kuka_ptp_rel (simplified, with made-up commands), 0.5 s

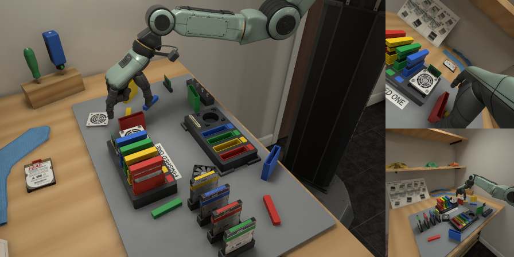R joints 37 28 72 11 -65 -18, 656 -369 104, 0 0 -100, 94 -35 0, 67, tips 20 -2 148, 20 115 150, 8 52 90, -13 48 80. Torso joints 781. Base. Camera 1100 237 649, -59 -48 -65, -64 77 0

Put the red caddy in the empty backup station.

PTP_REL {A1 -0.14, A2 -0.14, A3 -3.80, A4 -0.02, A5 3.95, A6 -0.16}
GRIP(53.4)
SET_thumb({thumb_x 0.1, thumb_y 10.8, thumb_z 0.0})
SET_index({index_x 0.4, index_y -7.0, index_z 0.7})
